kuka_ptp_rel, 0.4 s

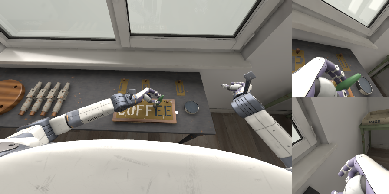R joints -14 55 -4 128 -3 -70 133, 498 -400 957, 74 20 -64, 26 -96 0, 21, tips 15 22 124, 15 72 125, 6 43 74, -10 40 66, -22 39 60. L joints 23 38 -63 110 33 -20 83, 427 -44 875, -15 -89 -42, -99 12 10, 15, tips 15 -31 125, 24 -60 126, 6 -62 125, -10 -43 56, -22 -42 51. Torso joints 744. Base. Head 4 60. Camera 116 5 1438, 50 4 -87, 7 -100 0

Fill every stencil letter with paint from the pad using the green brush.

R: PTP_REL {A1 -0.05, A2 0.00, A3 0.02, A4 0.17, A5 -0.07, A6 -0.13, A7 0.01}
R: GRIP(20.7)
L: PTP_REL {A1 0.20, A2 0.70, A3 0.43, A4 1.26, A5 0.37, A6 -0.75, A7 0.26}
L: GRIP(0.4)
